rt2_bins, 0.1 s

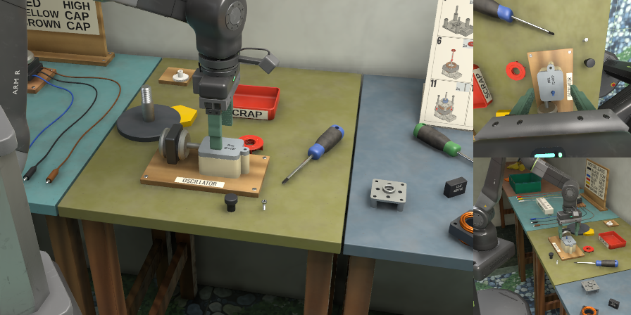R 173 -460 95, 0 0 -100, -75 67 0, 73. Base. Camera -702 -4 700, 73 -40 -56, -49 -87 -1

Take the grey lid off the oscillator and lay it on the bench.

0 128 128 122 128 128 128 86 128 128 128
